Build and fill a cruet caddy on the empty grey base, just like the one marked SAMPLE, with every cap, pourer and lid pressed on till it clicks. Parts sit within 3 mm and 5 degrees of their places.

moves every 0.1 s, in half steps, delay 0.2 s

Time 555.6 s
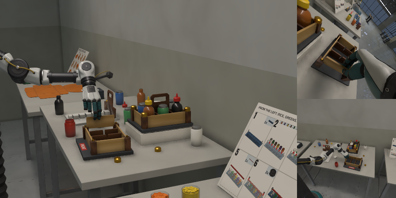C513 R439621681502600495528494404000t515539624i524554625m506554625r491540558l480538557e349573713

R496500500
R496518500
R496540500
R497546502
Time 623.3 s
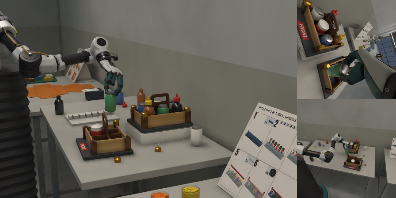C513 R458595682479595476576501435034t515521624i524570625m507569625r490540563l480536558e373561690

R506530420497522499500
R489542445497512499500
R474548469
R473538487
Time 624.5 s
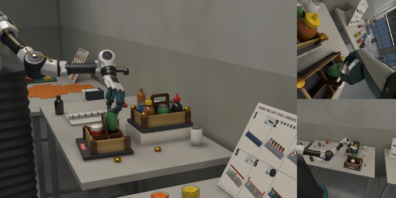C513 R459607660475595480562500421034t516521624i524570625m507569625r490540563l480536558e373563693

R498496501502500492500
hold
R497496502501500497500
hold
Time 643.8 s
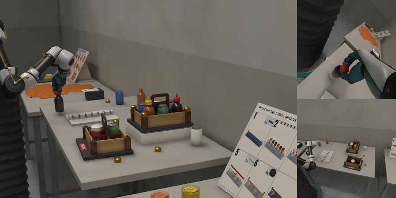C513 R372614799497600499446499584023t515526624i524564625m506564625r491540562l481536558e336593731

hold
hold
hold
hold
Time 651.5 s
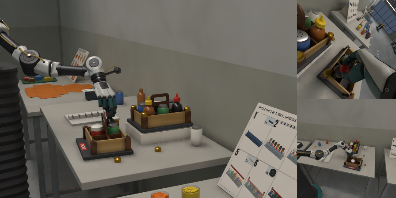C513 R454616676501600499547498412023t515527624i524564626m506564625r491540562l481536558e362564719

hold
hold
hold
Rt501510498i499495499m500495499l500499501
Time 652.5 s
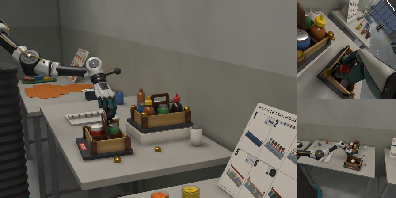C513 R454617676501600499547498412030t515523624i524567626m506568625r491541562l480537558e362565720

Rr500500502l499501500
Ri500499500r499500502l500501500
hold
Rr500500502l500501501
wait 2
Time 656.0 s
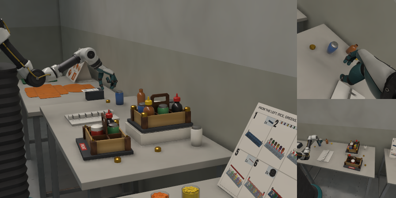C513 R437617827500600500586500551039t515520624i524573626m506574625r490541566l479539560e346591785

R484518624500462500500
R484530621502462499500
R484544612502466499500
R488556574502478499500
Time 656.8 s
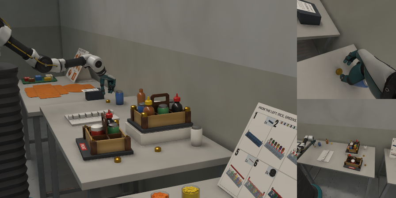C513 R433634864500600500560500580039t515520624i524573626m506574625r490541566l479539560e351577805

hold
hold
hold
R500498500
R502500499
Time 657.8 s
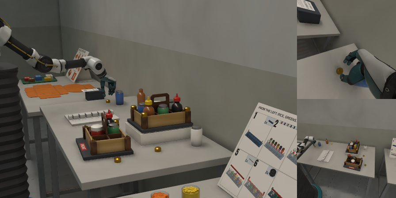C513 R433635863500600500560500580039t515520624i524573626m506574625r490541566l479539560e351577805

R498524497499488498500
R499528498499490498500
R498530501
R496528500
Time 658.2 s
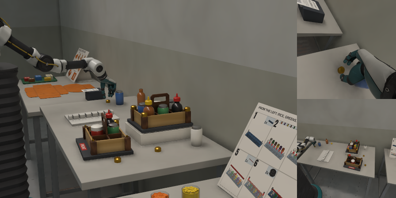C513 R433640863500600500554500584039t515520624i524573626m506574625r490541566l479539560e354574805

R496516500500500500500
hold
hold
hold
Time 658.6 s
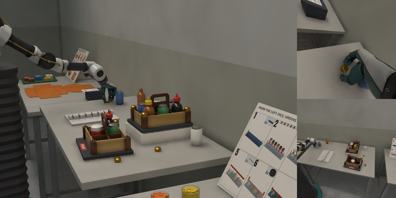C513 R433645863500600500553500585039t515520624i524573626m506574625r490541566l479539560e356572806

hold
Rt500505500i500493500m500496501
hold
Rt500505500i500493500m500495500
Rt500505500i500493500m500494500
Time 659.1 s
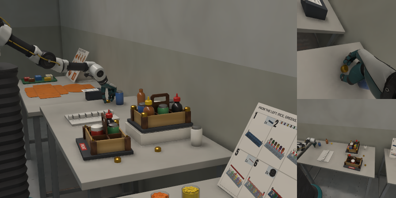C513 R433645863500600500553500585032t515523624i524568626m506571626r490541566l479539560e356572806

Rt500504500i500493500m500494500
Rt500504500i499493500m500494500
Rt500499500i499498499m500494500
Rm500497500
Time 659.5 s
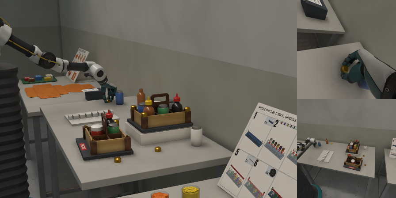C513 R433645863500600500553500585022t515526625i524562627m506565626r490541566l479539560e356572806

Rt501508498i499494498m500498498r500500499
Rt502516496i499492498m500497497r500500497l501500498
Rm500496498
R497492499i499492498r500500497l501500497
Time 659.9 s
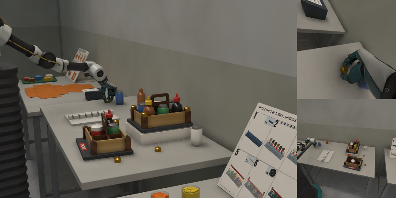C513 R433645863500600500553500585021t515526624i524561626m506563625r490541565l479539559e356572806

R497474499m500495498r500500497l501500497
R497452499m500494498
R496424490500504500500i498491497r500500497l500500498
R498404475500510500500t502514497r499500497l500500498
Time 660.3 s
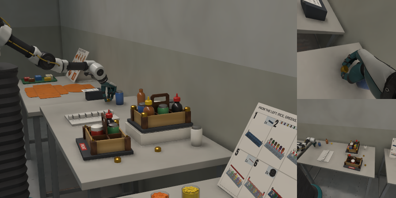C513 R433640863500600500553500585020t514527624i524561626m506563625r491540562l480539556e354574805

R503412441500524500500t502516496i498490497m499494497l500500498
R509430406500536500500t502517495m499493497r500501497l500501498
R513460383498546501500
R514480373498552501500r500501498l500501499
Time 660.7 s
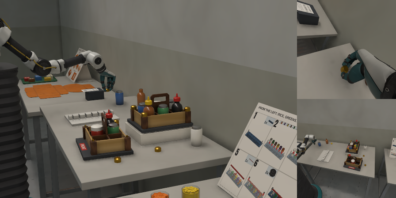C513 R434623851501600500566499575019t514527624i524560626m506563625r490540559l479539553e348584798

R512490369498554501500r499501499l500501499
R511492368500556500500
R509494369500558500500
R507494370498560501500r500501499l500501499
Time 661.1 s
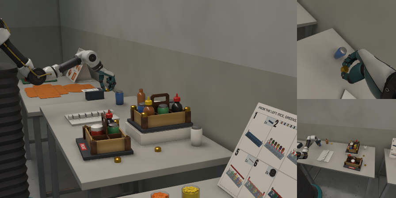C513 R437620824500600500590500544019t514528624i524560626m506563625r490542557l478540552e345593783

R505492369498564501500
R504492372498564501500
R502492369498566501500
R499492368497568499500
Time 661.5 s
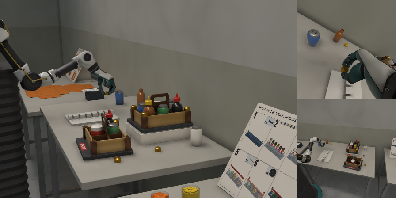C513 R439619796500600500600500500019t514528624i524560626m506563625r490543556l478541551e344596767

R497492369497570499500
R499492371500572500500
R496492370500572500500
R494492371498570501500
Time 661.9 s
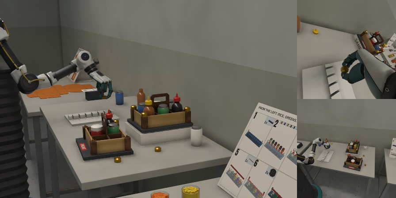C513 R439618768500600501587500451019t514528624i524560626m506563625r490543556l478541551e345595751

R493492369498570501500
R490492369498570501500
R487492371498568501500
R485492372498566501500
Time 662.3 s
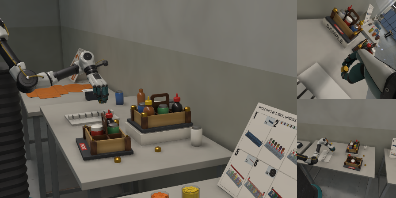C513 R438618740500600501551500414019t514528624i524560626m506563625r490543556l478541551e349588736

R484490373498564501500
R481490372500566500500
R478490372500564500500
R474490372498564501500
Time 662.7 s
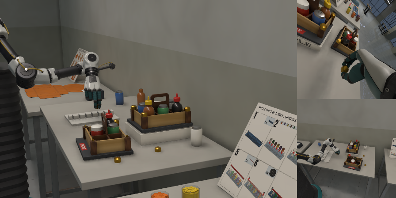C513 R434617712500600501505500400019t514528624i524560626m506563625r490543556l478541551e353578723

R471492376498562501500t503517495i498489496
R473496382499558498500
R477510408499546498500
R483526440498530501500
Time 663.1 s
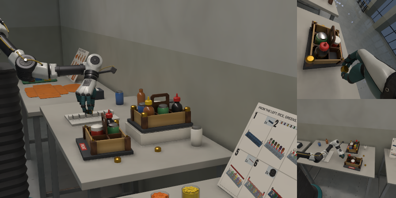C513 R429616685500600500460500408019t514528624i525560626m506563625r490543556l478541551e358568717

R488524474498514501500
hold
hold
hold
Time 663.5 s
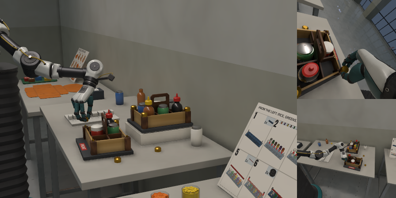C513 R427621677500600500447500415019t514528624i525560626m506563625r490543556l478541551e362566721

hold
hold
hold
R496494505
hold
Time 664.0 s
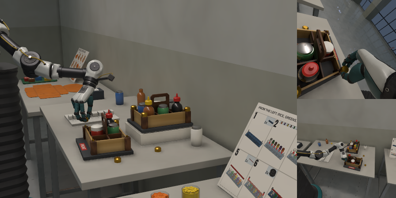C513 R427621677500600500447500415019t514528624i525560626m506563625r490543556l478541551e362567721

hold
R494506502498500497500
R493518500495500496500
R494518502
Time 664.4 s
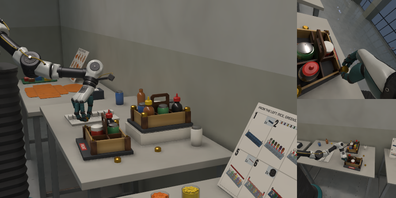C513 R427621677501600499447500415019t514528624i525560626m506563625r490543556l478541551e361567721

R497512502
R497508502
R495506503
hold
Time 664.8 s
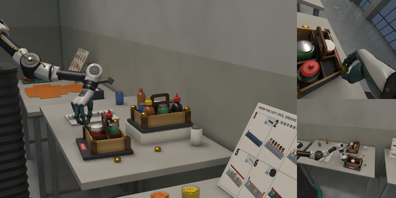C513 R427625677502600498447499415019t514528624i525560626m506563625r490543556l478541551e361569723

R495498503
hold
Rt504517496
Rt503513497i498492497m500495498
R497498502t501504499i499497499m500498499
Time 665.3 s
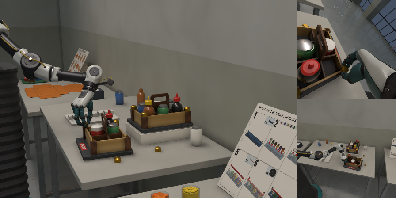C513 R427626677502600498447499415019t514528624i525560626m506563625r490543556l478541551e361569723

Rt499499500i500501500m500501500
R495494503t499497500i500503500m500503500
R495488503t500495500i500505500m500505500
R495480503t501494500i500511499m500507500r500500503l500499504
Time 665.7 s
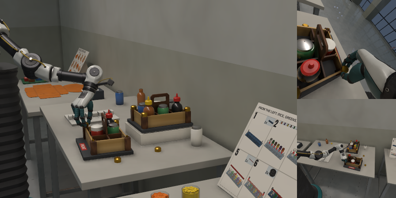C513 R427626677501600498447499415022t514526624i525561626m506564625r490543556l478541551e361569723

R495474503t501498500i499509499m500505500r500499504l500499503
R495478503t501501500i499505500r500498507l501498506
R495484503i499500500m501500500r500499504l500500503
R495490503r500501503l500500503
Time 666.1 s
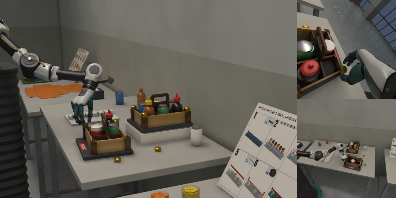C513 R427623677502600498447499415035t515521624i525571625m506571625r490542559l478540554e360568721

Rr500500502l500500502
Rr500500502
hold
Rt500505500i500495500m500495500r500499502l501499502
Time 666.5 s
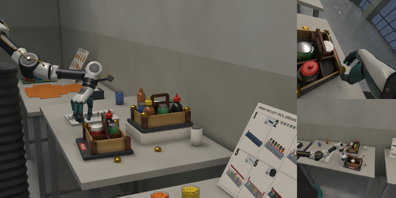C513 R427622677502600498447499415033t515523624i524571625m507571625r490541564l478540558e360568720

hold
Rt500505500i500495500m500495500
Rt500504500i500495500m500495500
Rt500504500i500495500m500495500
Rt500504500i500495500m500495500
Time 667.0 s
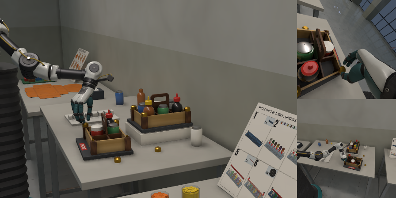C513 R427622677502600498447499415022t515528624i524565625m507565625r490540566l479539560e360568720

Rt500504500i500495500m500495500
Rt500504500i500495500m500495500
Rt500504500i500496500
Rt500501500i500499500m500499500
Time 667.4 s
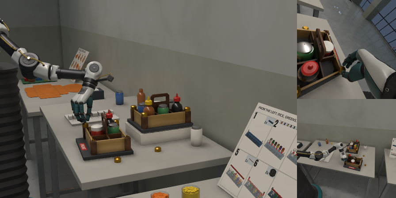C513 R427622677502600498447499415011t515533624i524559625m507559625r490540566l479539560e360568720

Rt500505499i499497499m500497499r500500499l500501499
Rt500502500i500499500m500499500r500501500
Rt500505498i499497499m500497499r500500499
Rt501510497i499495499m499496498r500500497l500500498
Rt499499500i500501500m500501500r500500501l500500501
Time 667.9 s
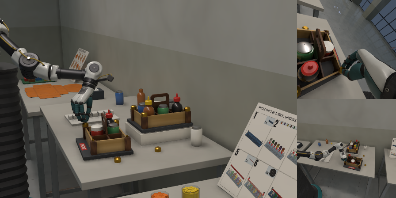C513 R427622677502600498447499415003t516538624i524555625m507555625r490541566l479539559e360568720

hold
Rr500500502
R497498502t500498501
R497502502
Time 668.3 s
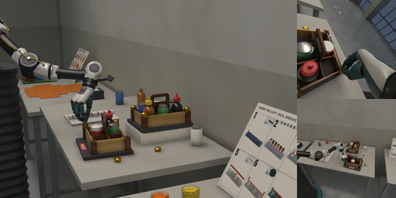C513 R427622677502600498447499415002t515539624i523555625m506555625r490540566l478539560e360568720

R495506503
R495508503
R495512503
R496516505
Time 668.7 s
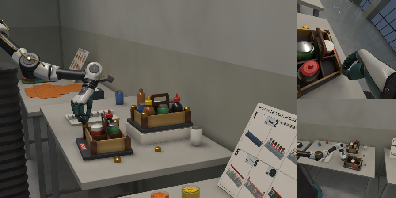C513 R427623677502600498447499415003t515538624i524556625m506555624r490540566l478539560e360568721

R496516505m500502502
hold
Rm500502503
Rt500501500
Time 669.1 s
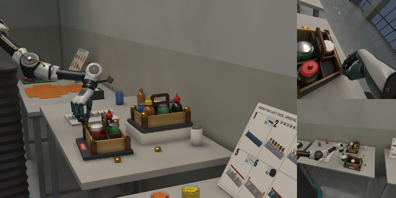C513 R427624677502600497447499415003t515537624i524556625m506555624r490540566l478539560e361568722

R496510505t500494500i500507500m500510503
R497492507t500480499i500519500m499521502
R499470513500498500500t501471499i500520501m499532502
R506450536500486500500t500479499i500516500m499528500
R516446570500470500500t500492500m500509499
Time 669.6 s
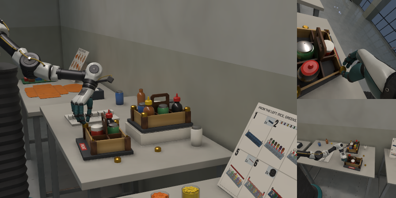C513 R427622678502600498448499415037t515521624i524572625m506573626r490540566l478539560e360568720

R528462603500454500500t500501501m501497500
R534480625500446500500m501494500
R539490632501442502500
R539496632501440502500t500501500
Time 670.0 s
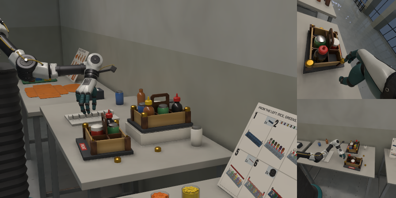C513 R433614697502600498476498403052t515513625i524579625m506581626r490540566l478539560e357572721

R534496632503440501500m500499500
R530496633502442499500
R528494634500442500500
R526496635500440500500
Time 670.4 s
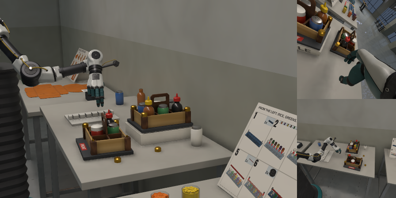C513 R441613725502600500520499402050t515514625i524579625m506580625r490540566l478539560e357581735

R524494634500440500500
R521496634500440500500
R519496635502438499500
R517496636502438499500
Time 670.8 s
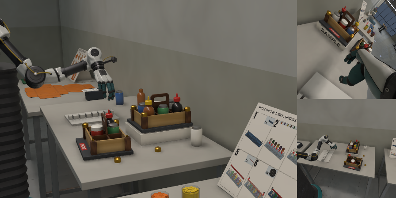C513 R447613754501600500560499420050t515514625i524579625m506579625r490540566l478539560e356587753

R515494635500440500500
R512494635500440500500
R510496636500440500500
R508494632502440499500
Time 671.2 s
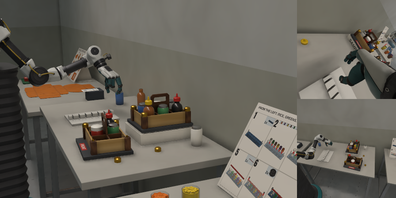C513 R451613783500600500589500455050t515514625i524579625m506579625r490540566l478539560e355588770

R505494634502440499500
R501496637500442500500
R499496636500444500500
R497496637500444500500
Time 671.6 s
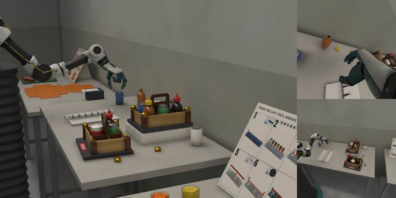C513 R453612812500600500600500497050t515514625i524579625m506579625r490540566l478539560e356584786

R494498636502446499500
R493504630502448499500
R494518599500460500500
R495530563501476502500
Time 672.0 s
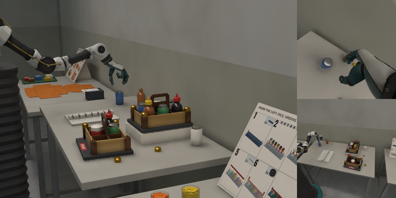C513 R452613841500600499593500536050t515514625i524579625m506579625r490540566l478539560e358575800

R496524527503490501500
hold
hold
R496498498500500500500
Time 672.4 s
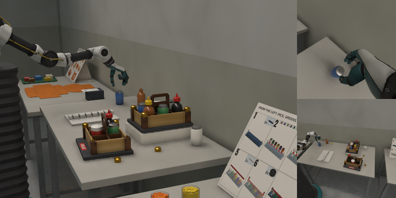C513 R452617850500600500588500547050t515514625i524579625m506579625r490540566l478539560e359570803

hold
hold
R497506499500494500500
R497518499500488500500
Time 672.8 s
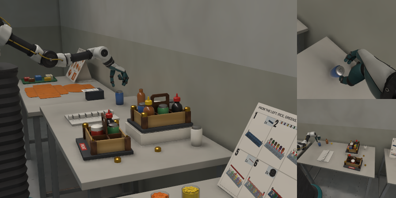C513 R452617850500600500588500547050t515514625i524579625m506579625r490540566l478539560e359570803

R496526498500488500500
R497528499500490500500
R497530499
R497528499
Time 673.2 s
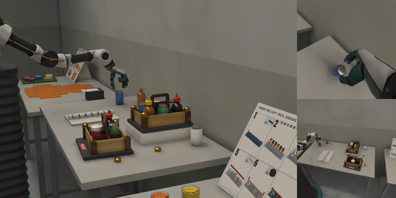C513 R452623849500600500584501554050t515514625i524579625m506579625r490540566l478539560e360570802

R496516500
hold
hold
hold
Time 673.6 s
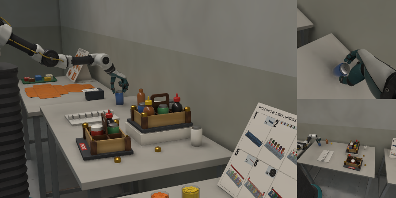C513 R452627849500600500584500554050t515514625i524579625m506579625r490540566l478539560e361569802

hold
hold
R497496499
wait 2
Rt500505500i500495500m500495500
hold
Rt500505500i500495500m500495500
Rt500504500i500495500m500495500
Rt500504500i500495500m500495500
